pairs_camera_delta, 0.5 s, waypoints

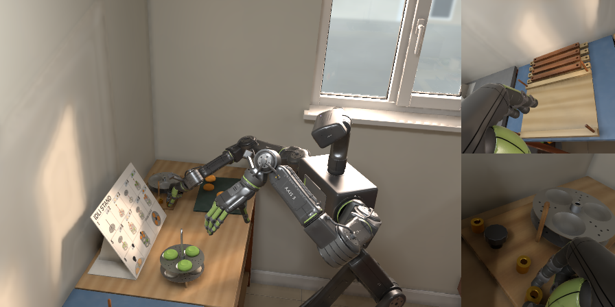R -287 229 2114, -42 87 27, -34 -43 84, 6, tips 15 32 125, 16 62 126, 6 44 71, -10 40 63, -21 39 57. L -8 202 1312, -3 89 45, 94 -12 30, 96, tips 15 12 123, 21 -106 124, 4 -106 125, -13 -107 122, -28 -104 102. Base. Camera 1194, 3 -89 -45

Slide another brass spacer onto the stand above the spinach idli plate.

R: position x=+10 y=-22 z=-56 rotation rx=+0.3 ry=-5.9 rz=-2.6 grip=-6 thumb thumb_x=+0 thumb_y=+7 thumb_z=-2 index index_x=+1 index_y=-5 index_z=-2 middle middle_x=+0 middle_y=+0 middle_z=-3 ring ring_x=+0 ring_y=+1 ring_z=-3 little little_x=+0 little_y=+1 little_z=-3 | L: position x=+0 y=+0 z=+0 rotation rx=+0.0 ry=+0.0 rz=+0.1 | base forward=+0 left=+0 turn_left=+0.0
